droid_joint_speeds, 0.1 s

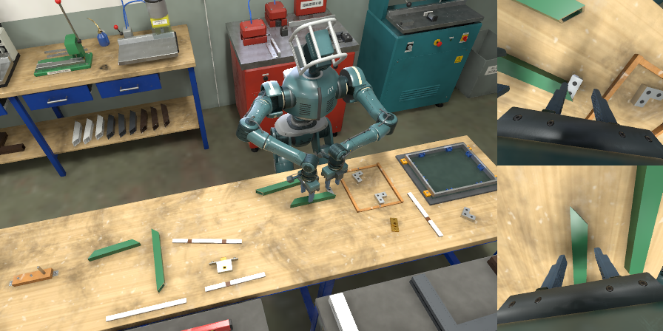R joints 106 34 -115 92 -77 74 130, 502 -171 952, 1 0 -100, -98 -22 -1, 53. L joints 88 6 -89 78 87 -91 -94, 475 -38 954, 2 1 -100, -24 97 0, 45. Torso joints 395. Base. Camera 1442 -589 2250, -67 11 -73, 22 97 -5

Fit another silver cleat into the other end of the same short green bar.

[-0.07, -0.06, 0.15, -0.07, 0.05, 0.12, -1.56, 0.52, 0.14, 0.19, -0.14, 0.00, 0.22, 0.08, 1.33, 0.59, 0.004, 0.000, 0.000, 0.00]
